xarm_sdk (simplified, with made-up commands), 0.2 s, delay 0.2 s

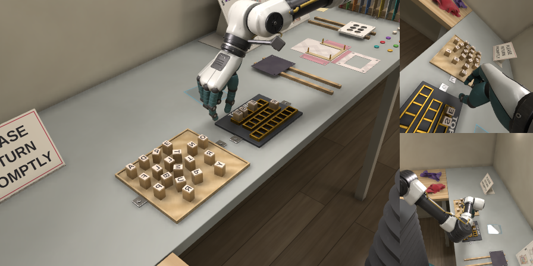R 384 -435 65, -1 1 -100, 94 34 0, 14, tips 15 26 124, 15 68 126, 6 44 74, -10 40 66, -21 39 59. Base. Camera 737 274 604, -31 -74 -60, -91 41 -3
arm.set_servo_cartesian([384.3, -435.4, 64.8, -179.9, -0.6, 109.8])
arm.set_gripper_position(126)
arm.move_thumb(15.2, 26.4, 124.2)
arm.move_index(15.4, 67.6, 125.7)
arm.move_middle(6.4, 43.7, 74.3)
arm.move_ring(-9.6, 40.1, 65.8)
arm.move_little(-21.1, 38.6, 59.4)
base.move(0.0, 0.0, 0.0)

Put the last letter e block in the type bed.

arm.set_servo_cartesian([451.2, -428.0, 64.8, -180.2, -0.1, 70.7])
arm.set_gripper_position(128)
arm.move_thumb(15.4, 26.7, 124.3)
arm.move_index(15.3, 67.3, 125.7)
arm.move_middle(6.4, 43.9, 74.3)
arm.move_ring(-9.6, 40.1, 65.4)
arm.move_little(-20.6, 38.8, 58.8)
base.move(0.0, -0.2, 0.0)
